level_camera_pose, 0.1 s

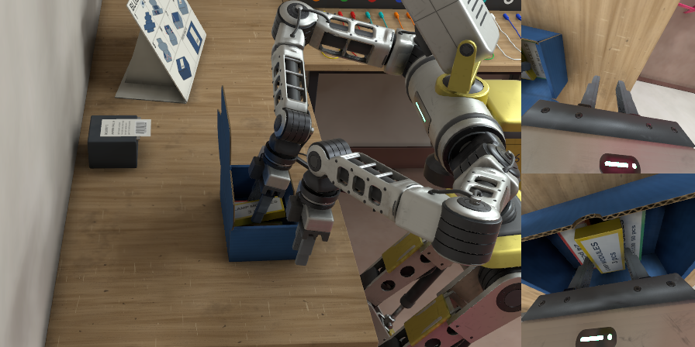R 47 1042 1390, -30 95 -4, 12 0 -99, 54. L 125 963 1158, -15 99 0, 9 2 -100, 31. Base. Camera 1093, 3 57 82, 100 -5 0
R512761598470595496512500401054 L531741540485599500509502400031 B500500500

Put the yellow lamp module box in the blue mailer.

R512763598470595496512500401066
